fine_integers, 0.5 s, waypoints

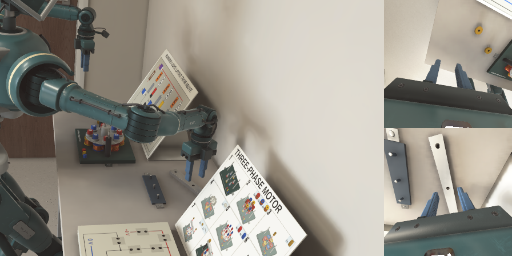R 500 -392 51, -1 1 -100, 100 7 -1, 46. L 439 340 177, 0 0 -100, -21 -98 0, 37. Base. Camera -470 -1583 896, 56 72 -41, 82 -56 13
50030,-39240,5115,-21358,-22924,13,4586,43885,34046,17746,-31225,3328,-9,3656,0,0,0

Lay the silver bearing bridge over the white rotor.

50133,-40770,1454,-21460,-22823,22,4586,43913,34017,17737,-31224,3329,-8,3656,-10,12,-1
